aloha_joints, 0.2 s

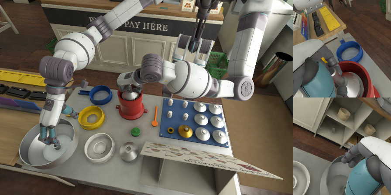R joints 69 44 -39 81 -135 65 -160, 875 -382 157, 0 0 -100, 100 3 0, 107, tips 21 -6 153, 30 121 154, 6 121 155. L joints 68 9 -56 97 62 -79 -11, 577 -227 158, -16 -2 -99, -16 99 1, 12, tips 24 -35 133, 26 -80 136, 9 -55 83. Torso joints 487. Camera 1017 26 712, -60 -22 -77, -37 93 3
[1.182, 0.164, -0.977, 1.698, 1.086, -1.384, -0.193, 0.10, 0.024, -0.035, 0.133, 0.026, -0.080, 0.136, 0.009, -0.055, 0.083, 1.201, 0.770, -0.686, 1.411, -2.348, 1.139, -2.794, 0.90, 0.021, -0.006, 0.153, 0.030, 0.121, 0.154, 0.006, 0.121, 0.155, 0.487]

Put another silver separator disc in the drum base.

[1.191, 0.164, -0.971, 1.706, 1.093, -1.395, -0.185, 0.11, 0.024, -0.034, 0.133, 0.026, -0.081, 0.136, 0.009, -0.055, 0.083, 1.201, 0.770, -0.686, 1.412, -2.348, 1.139, -2.794, 0.90, 0.021, -0.006, 0.153, 0.030, 0.121, 0.154, 0.006, 0.121, 0.155, 0.487]
